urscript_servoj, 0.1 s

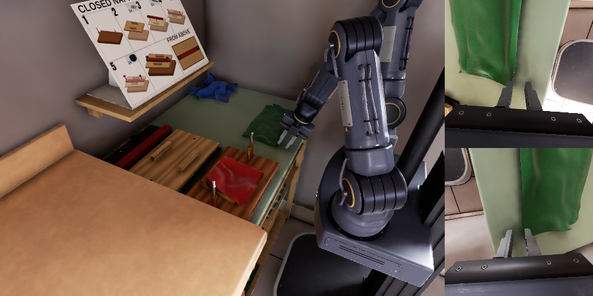R joints -11 10 -46 134 -4 9 -121, 340 -364 22, 35 -6 -94, 94 0 35, 22. L joints -58 48 -3 111 -47 36 4, 345 -103 23, 34 1 -94, -94 0 -34, 22. Torso joints 438. Base. Camera 161 797 680, 35 -71 -61, -89 -45 1
servoj([-0.1974, 0.1762, -0.8039, 2.3446, -0.0758, 0.1489, -2.1183]) # right
rq_move(204) # right
servoj([-1.0072, 0.8333, -0.0483, 1.9302, -0.8259, 0.6368, 0.0773]) # left
rq_move(204) # left
set_torso([0.438])
set_base([0.000, 0.000, 0.0000])

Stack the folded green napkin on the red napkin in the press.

servoj([-0.4527, 0.1391, -1.0146, 2.3024, -0.2010, 0.2839, -1.9302]) # right
servoj([-0.9460, 0.7862, 0.0183, 1.9023, -0.7689, 0.7108, -0.0471]) # left
